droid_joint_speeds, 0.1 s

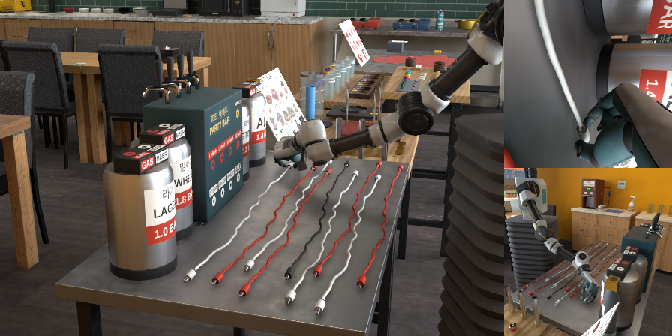R joints 28 25 37 -38 -42 26, 481 -631 12, -28 -65 -70, 92 -40 0, 11, tips 14 28 124, 15 65 125, 6 43 75, -10 40 66, -22 39 60. Torso joints 360. Base. Camera 780 1360 630, -8 -95 -30, -100 9 0

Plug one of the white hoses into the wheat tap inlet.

[0.00, 0.00, 0.00, 0.00, 0.00, 0.00, 0.95, 0.000, 0.000, 0.000, 0.000, 0.000, 0.000, 0.000, 0.000, 0.000, 0.000, 0.000, 0.000, 0.000, 0.000, 0.000, 0.000, 0.000, 0.000, 0.00]
